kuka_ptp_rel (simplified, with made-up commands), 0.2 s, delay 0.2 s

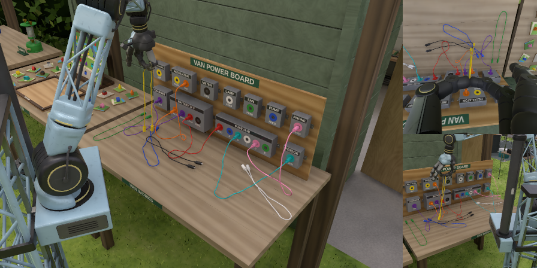R joints -11 22 56 100 -23 60 -39, 434 529 408, 9 13 -99, -39 92 8, 0, tips 0 -10 158, 30 95 176, 0 8 161, -30 94 177. Torso joints 535. Base. Camera 178 -888 985, 29 79 -54, 94 -34 1

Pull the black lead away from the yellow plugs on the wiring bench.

GRIP(0.3)
